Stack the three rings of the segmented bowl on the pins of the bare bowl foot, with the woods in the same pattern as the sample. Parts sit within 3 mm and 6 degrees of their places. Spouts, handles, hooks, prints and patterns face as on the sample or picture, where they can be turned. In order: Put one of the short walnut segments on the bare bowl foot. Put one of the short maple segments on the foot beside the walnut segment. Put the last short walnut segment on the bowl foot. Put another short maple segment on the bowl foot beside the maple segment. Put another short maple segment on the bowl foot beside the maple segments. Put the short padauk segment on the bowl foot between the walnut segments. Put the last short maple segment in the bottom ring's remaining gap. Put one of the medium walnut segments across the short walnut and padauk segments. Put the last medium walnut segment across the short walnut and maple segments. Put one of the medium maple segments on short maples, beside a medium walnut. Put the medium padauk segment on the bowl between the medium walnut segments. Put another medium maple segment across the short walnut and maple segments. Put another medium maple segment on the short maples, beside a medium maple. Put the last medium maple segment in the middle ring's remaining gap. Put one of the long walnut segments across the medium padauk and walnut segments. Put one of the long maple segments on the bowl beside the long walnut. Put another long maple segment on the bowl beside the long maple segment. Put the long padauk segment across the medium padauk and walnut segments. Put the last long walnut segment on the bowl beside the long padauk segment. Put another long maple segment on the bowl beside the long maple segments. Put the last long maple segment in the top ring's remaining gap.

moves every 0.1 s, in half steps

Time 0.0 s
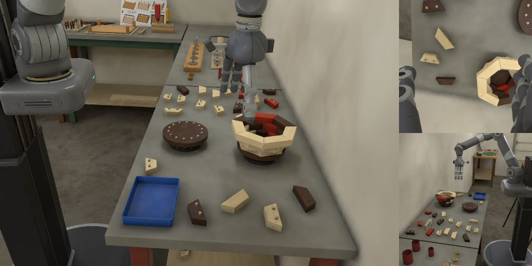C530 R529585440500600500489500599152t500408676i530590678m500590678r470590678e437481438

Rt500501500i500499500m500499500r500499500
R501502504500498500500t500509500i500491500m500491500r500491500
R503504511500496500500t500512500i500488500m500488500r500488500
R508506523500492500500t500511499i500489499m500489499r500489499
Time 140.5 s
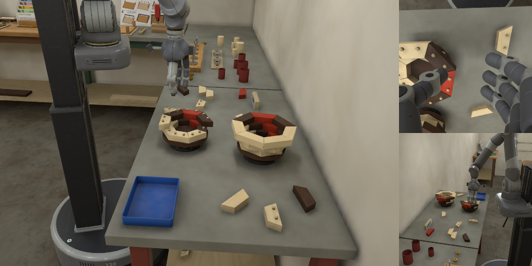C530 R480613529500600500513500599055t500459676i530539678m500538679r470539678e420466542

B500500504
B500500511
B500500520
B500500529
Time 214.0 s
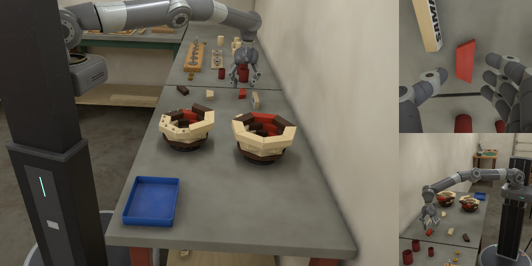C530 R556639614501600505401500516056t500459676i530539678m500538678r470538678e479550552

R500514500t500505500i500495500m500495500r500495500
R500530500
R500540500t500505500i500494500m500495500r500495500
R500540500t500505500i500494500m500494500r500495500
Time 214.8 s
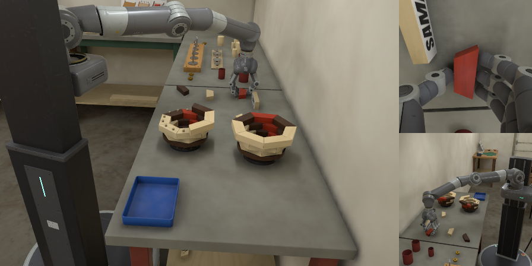C530 R556650614501600505401500516034t500469676i530526678m500526678r470528678e478558554

Rt500505500i500494500m500494500r500495500
Rt500500501i500494500m500494500r500495500
Rt500499500i500499500m500500499r500499500
R500496500t500511497i500495498m500495498r500496499
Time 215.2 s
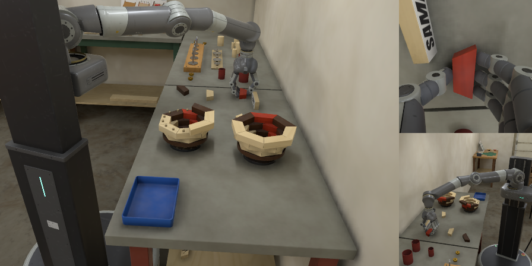C530 R556650614501600505401500516032t500469677i530523679m500524678r470524678e478558554

R499490499t500523492i500491496m500490496r500492497
R497480497500502500500t500530487i500486494m500485495r500487495
R489464486500506500500t500528488r500486495
R479454473500510500500i500484495m500484495r500485495e515412444
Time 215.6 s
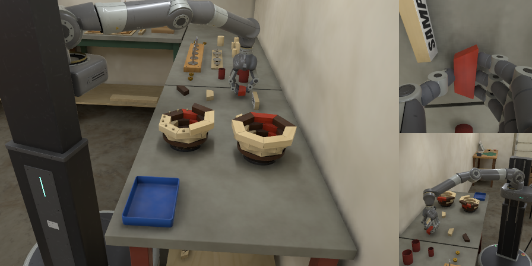C530 R555644612501600505402500520028t500473675i530523678m500524678r470524678e479550550

R470454457500516500500
R462464448500518500500
R456470442500520500500
R448470434500524503500
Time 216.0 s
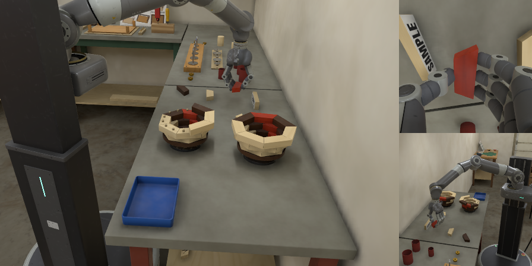C530 R546636600503600505406501534028t500473675i530523678m500524678r470524678e480529535

R442468425500528503500
R441470421499530501500
R438472421500530503500e467422437
R438474421500530503500e465430440
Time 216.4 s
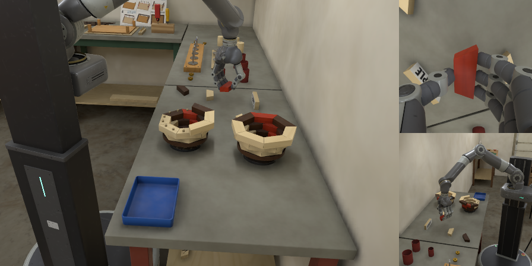C530 R533629582504600505417501555028t500473675i530523678m500524678r470524678e474509520

R440474419500530503500e459432448
R441474421500530503500e454436455
R439476422499530501500e453440459
R440480419499528501500e450444462
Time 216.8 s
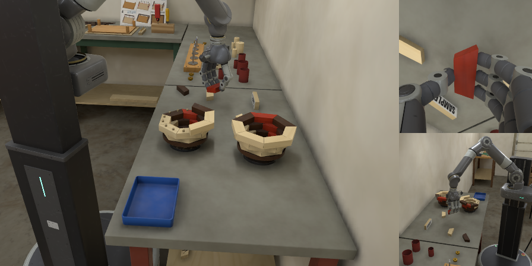C530 R520624564505600504432501573028t500473675i530523678m500524678r470524678e464493509

R440480419500528503500
R440482419500530503500
R440484419499530501500
R440484419499530501500
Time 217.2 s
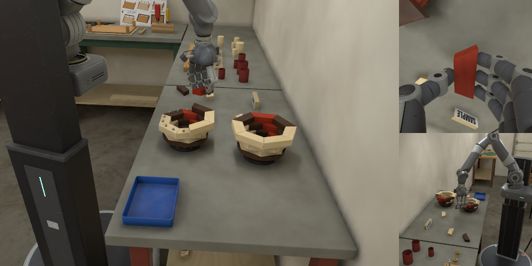C530 R506620546506600503450500587028t500473675i530523678m500524678r470524678e450481502

R441486421500530503500
R441488418500530503500
R441490421499530501500
R445492428499528501500
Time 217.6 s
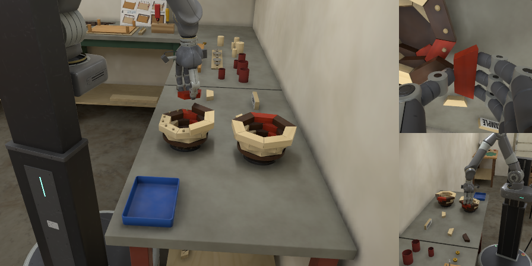C530 R493618528506600502472500596028t500473675i530523678m500524678r470524678e435472498

R455496438499524501500
R470498457499516501500
R484498477499508501500e483492508
R493498493
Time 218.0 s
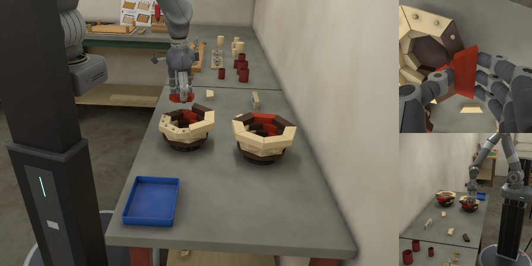C530 R487617520506600501482500598028t500473675i530523678m500524678r470524678e428469498

hold
hold
hold
hold
R500500500
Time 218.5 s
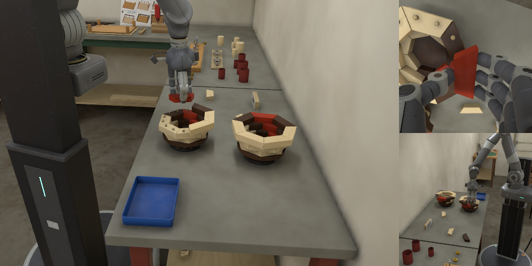C530 R487617520505600501482500598028t500473675i530523678m500524678r470524678e427469499

R501500501
hold
hold
R500510500504502502500
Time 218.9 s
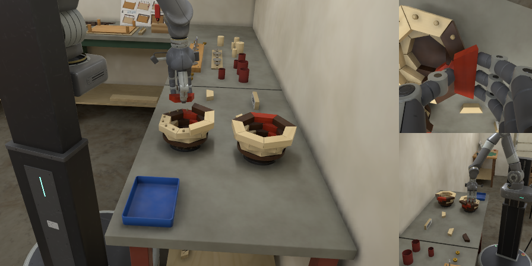C530 R487617520505600501482500598028t500473675i530523678m500524678r470524678e428469499

R501520501507504502500e519510491
R501524499506504500500e520510498
R500524497e521508502
R500518497e518508502
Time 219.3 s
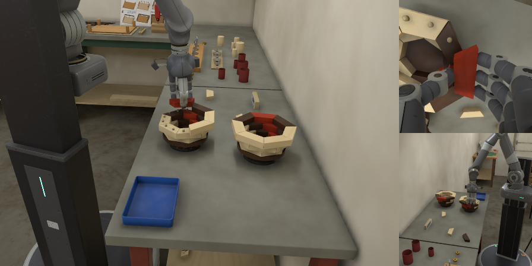C530 R487623520505600504485497599028t500473675i530523678m500524678r470524678e432471498

R500514497e513508499
R500514497e511508500
R499514499e511506500
R500512500e513506502
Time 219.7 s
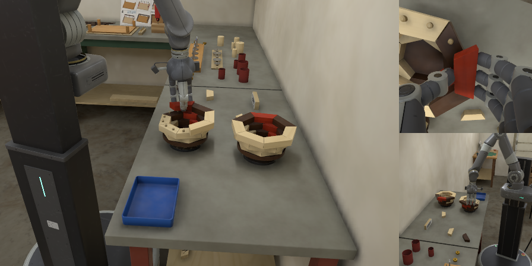C530 R487625520505600504485497599027t500473675i530523678m500524678r470524678e435472498

R499516501
R501518501
R501514501
R500512500t500525490i500483494
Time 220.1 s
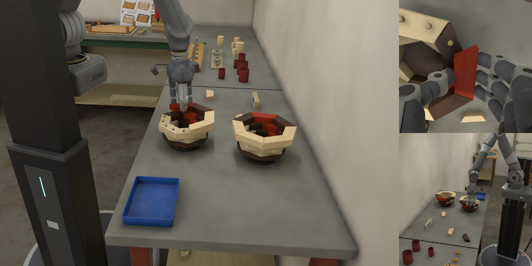C530 R487627520505600504485497599027t500473675i530523678m500524678r470524678e437473498

hold
R501508501t500526490i500484495
R501502501
hold
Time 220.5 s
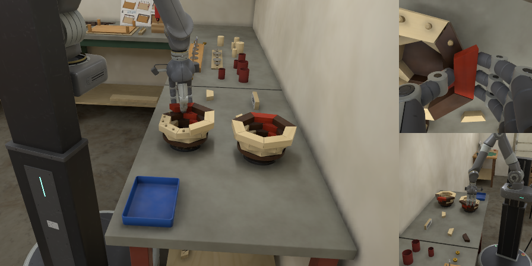C530 R487627520505600504485497599028t500473675i530523678m500524678r470524678e436473498

R501502501
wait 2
Rt500514496i500492498m500492498r500493498
R501500501t500501500i500499500m500499500r500499500
R501498501t500499500i500501500m500501500r500501500
R501496501t500498500i500503500m500503500r500503500
R500490503501498501500t500497500i500504500m500504500r500504500
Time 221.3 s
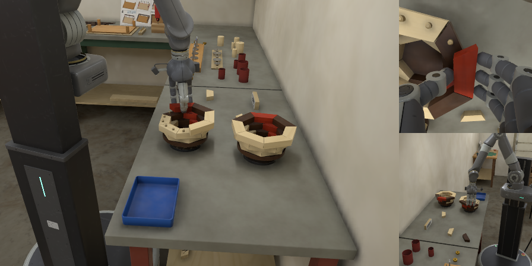C530 R487626520505600504484497599033t500470676i530525679m500526678r470527678e436473498

R498480510501494501500t500492500i500511500m500510500r500509500
R498470527500486500500t500487500i500513500m500512500r500511500
R499466548500474500500t500486500
R498478571499462501500t500491500
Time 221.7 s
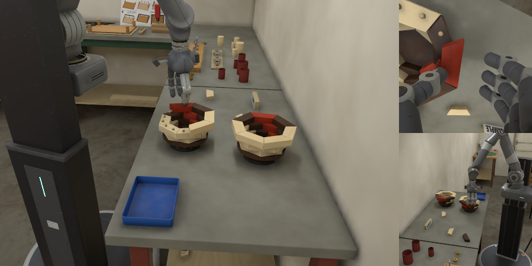C530 R487620528504600505470496595057t500457676i530538679m500537679r470537678e432471499

R498494585499454501500t500499500i500502499
R497506592499452501500t500503500
R497512595499452501500
R497514595500450500500
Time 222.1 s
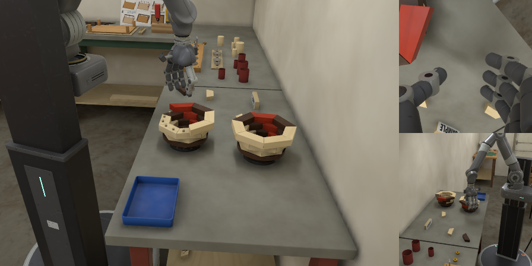C530 R486621548501600504437497577057t500458676i530539678m500538679r470538678e438473505

R497516592500450500500
R497518592499450499500
R495518593499452499500
R495518593500452500500
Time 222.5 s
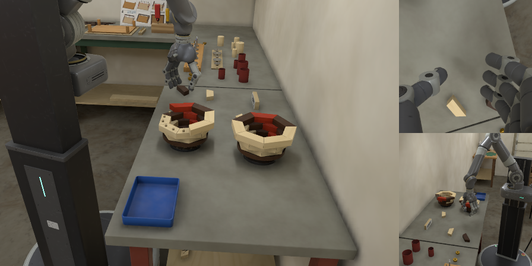C530 R485625569500600503412498548057t500458676i530539678m500538679r470538678e448479513

R497518592500450500500
R498520590499450499500
R498520593499452499500
R497522595499452499500
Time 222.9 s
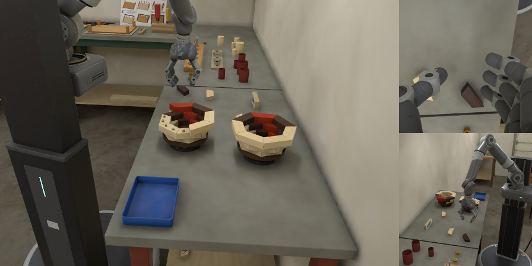C530 R484629590499600501401499511057t500459676i530539678m500538679r470538678e457488524

R495524593499450499500e534550550
R495526593501450499500
R495528590501452499500
R495526585500456497500
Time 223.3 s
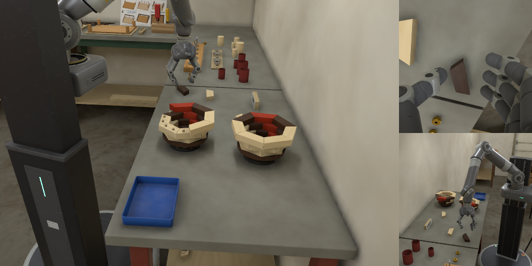C530 R483636610499600500404499473057t500459676i530539678m500539679r470538678e464500537

R497524575500460497500
R497518552501472499500
R499512528501484499500
R500504511
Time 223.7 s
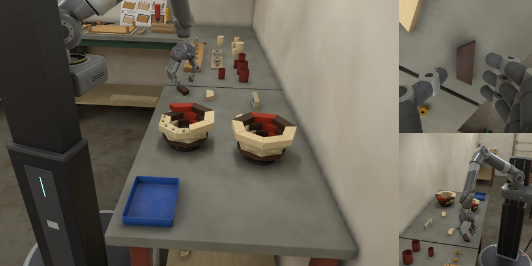C530 R483639620500600500411500455057t500459676i530539678m500539679r470538678e466508545

hold
hold
R500500500500500500500
hold
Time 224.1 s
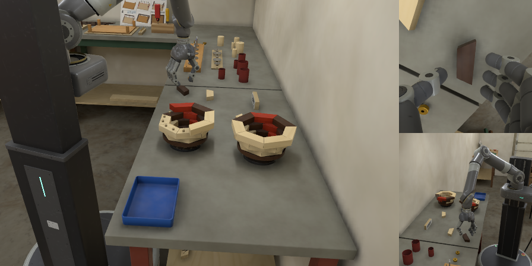C530 R483639621500600500411500455057t500459676i530539678m500539679r470538678e466508546

R500502500t500504500i500496500m500495500r500495500
R501514499t500505500i500495500m500494500
R502528496t500505500r500495500
R501538499t500505500i500495500m500494500r500495500
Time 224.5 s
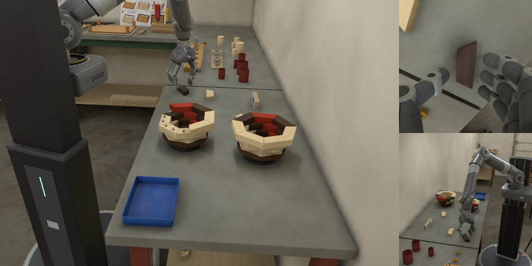C530 R483643620500600500411500455047t500463676i530534678m500533678r470533678e467510547

R501542499t500505500i500495500m500494500r500495500
R500534500t500505500i500495500m500494500r500495500
R499524499t500505500i500495500m500494500r500495500
R499510499t500505500i500495500m500494500r500495500
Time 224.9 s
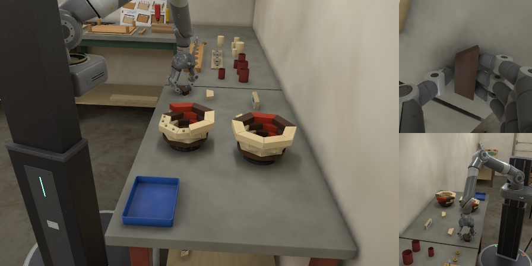C530 R483650620500600500411500455035t500468676i530529678m500526679r470527678e468514549

Rt500505500i500495500m500494500r500495500
Rt500505500i500495500m500494500r500495500
R500500500t500499500i500495500m500499499r500495500
Ri500495500r500499500
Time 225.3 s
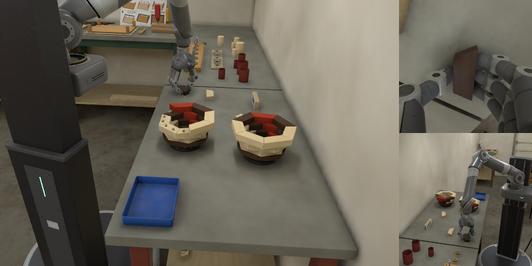C530 R483650620500600500411500455032t500469676i530524678m500524679r470523679e468514549

R500498500t500507498i500498499m500495498r500497499
R500490500t500519494i500495498m500489497r500493497
R499480496500502500500t500529489i500490496m500485495r500487495
R498466483500506500500t500529488i500487496m500484495r500486495
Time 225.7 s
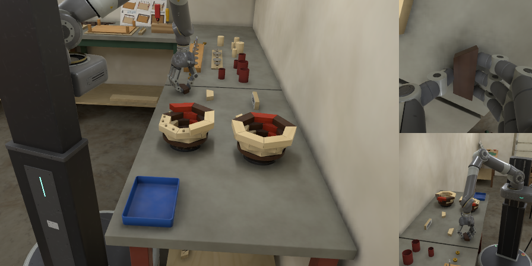C530 R483647619500600500410500456028t500472675i530523678m500523678r470523678e468513548

R497454465500508500500m500483495
R496452440500514500500t500527489i500487495m500483494
R492456422500520500500e487444437
R491462412500522500500e483444433
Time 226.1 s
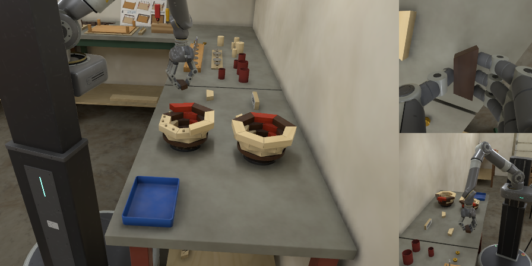C530 R482637605501600500405501468028t500472675i530523678m500523678r470523678e465501538

R491466409499522501500
R489470408499522501500
R489470405499524501500
R489472405500524503500
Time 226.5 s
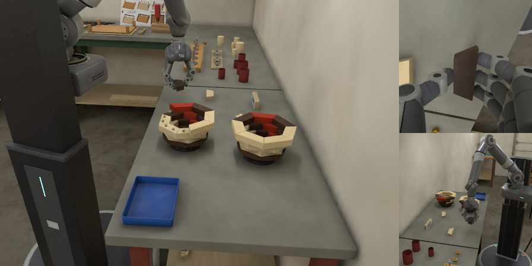C530 R479630584501600500401501485027t500472675i530523678m500523678r470523678e458489524

R489474405499524501500
R489476405499524501500
R491476406499522501500
R491476404500522500500
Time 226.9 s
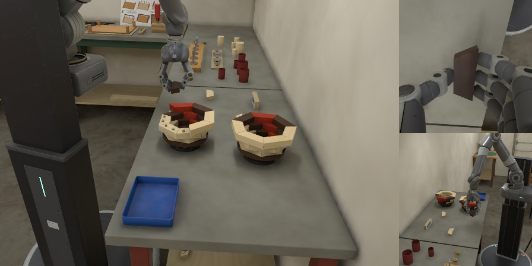C530 R477624563500600500400500503027t500472675i530523678m500523678r470523678e447479511

R489478405500524500500
R489480405499524501500
R489480405499524501500
R491480404499524501500
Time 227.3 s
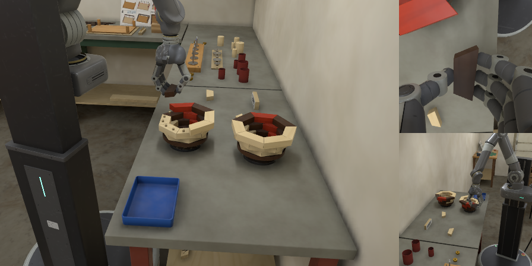C530 R475620541501600500402500522027t500472675i530523678m500523678r470523678e434471502

R489484402499524501500e441476485
R489490402499524501500e445478503
R489492405499524501500e453482512
R491494412499522501500e464486509
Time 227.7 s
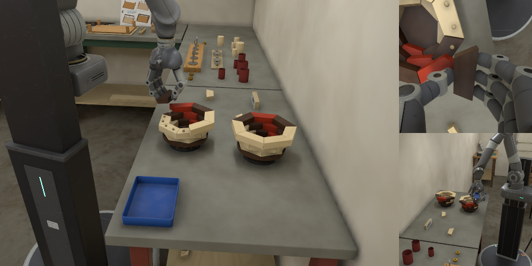C530 R473618520500600500408500540027t500472675i530523678m500523678r470523678e422467501

R493498423499520499500e476492507
R496498446499514499500e486496505
R496498470499508501500e493498504
R499498487
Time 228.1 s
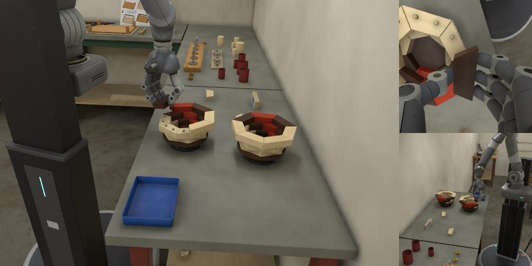C530 R472617509500600501412500548027t500472675i530523678m500523678r470523678e418465501

R500500497
hold
hold
R500508500498498504500
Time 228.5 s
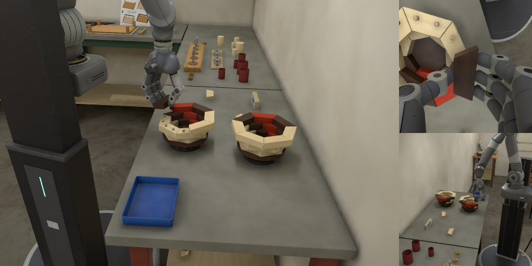C530 R472618509499600500412500548027t500472675i530523678m500523678r470523678e418466502

R499518499498496510500
R500524500
R503524500
R503520500
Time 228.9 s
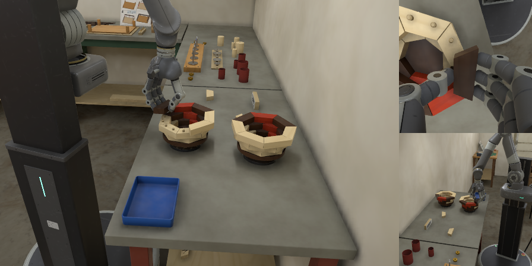C530 R472623509495600499412496547027t500472675i530523678m500523678r470523678e425468500

R501516499
R501512499
R500512500
R500514500
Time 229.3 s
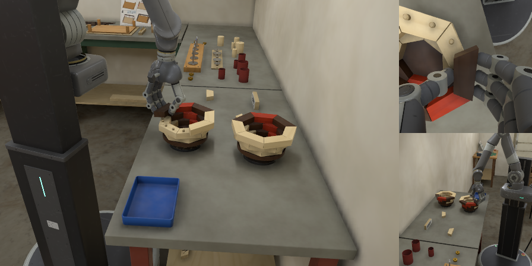C530 R472626509496600499412496547027t500472675i530523677m500523678r470523678e429470499

R500514500t500526490m500482494
R500516500
R500514500
R500512500
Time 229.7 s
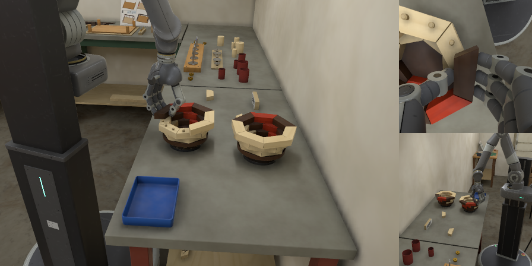C530 R472627509496600500412497547027t500472675i530524678m500523678r470523678e431470498

Rt500527489m500483495
R500506500
R499500501
hold
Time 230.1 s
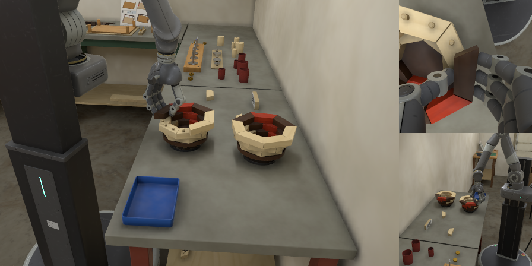C530 R472627509496600500412497547027t500472675i530524678m500523678r470523678e430470498

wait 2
R499500501t500514496i500493498m500491498r500493498
R499498501t500501500i500499500m500499500r500499500
Rt500499500i500501500m500501500r500501500
R499496501t500498500i500503500m500503500r500503500
R500488503t500497500i500504500m500504500r500504500
